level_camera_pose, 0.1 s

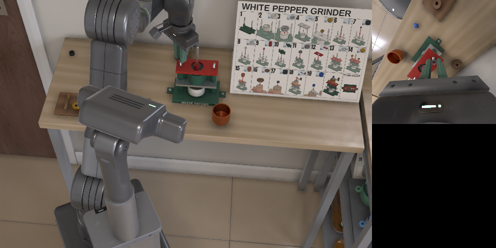R -6 1204 1148, 0 100 0, -64 0 77, 14. Base. Camera 1372, 1 80 59, 100 -1 0
R499801537500600500436500577014 B500500500

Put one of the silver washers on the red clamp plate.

R499801537500600500436500577011
